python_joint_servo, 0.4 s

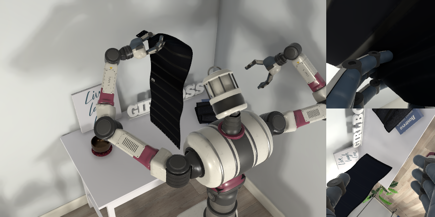R joints 133 105 84 116 114 89 -4, 378 -448 1233, 48 42 -76, -74 -26 -62, 98, tips 0 -59 146, 23 57 147, 0 57 147, -23 57 147. L joints 93 28 126 71 152 60 -14, 562 4 1501, -11 -99 10, 62 1 79, 0, tips 0 6 143, 23 8 142, 0 -10 150, -23 12 141. Torso joints 280. Camera -673 724 2370, 64 -38 -67, -52 -85 -2
right.servo_j([2.327, 1.831, 1.467, 2.032, 1.989, 1.560, -0.077])
right.gripper.move(0.098)
right.move_thumb(0.000, -0.059, 0.146)
right.move_index(0.023, 0.057, 0.147)
right.move_middle(0.000, 0.057, 0.147)
right.move_ring(-0.023, 0.057, 0.147)
left.servo_j([1.631, 0.483, 2.202, 1.231, 2.656, 1.040, -0.241])
left.gripper.move(0.000)
left.move_thumb(0.000, 0.006, 0.143)
left.move_index(0.023, 0.008, 0.142)
left.move_middle(0.000, -0.010, 0.150)
left.move_ring(-0.023, 0.012, 0.141)
torso.move(0.280)

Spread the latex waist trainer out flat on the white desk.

right.servo_j([2.328, 1.832, 1.467, 2.032, 1.990, 1.560, -0.077])
right.gripper.move(0.099)
right.move_thumb(0.000, -0.059, 0.145)
left.servo_j([1.631, 0.483, 2.203, 1.232, 2.656, 1.038, -0.241])
left.move_thumb(0.000, -0.013, 0.132)
left.move_index(0.023, 0.012, 0.140)
left.move_middle(0.000, 0.012, 0.140)
left.move_ring(-0.023, 0.012, 0.140)
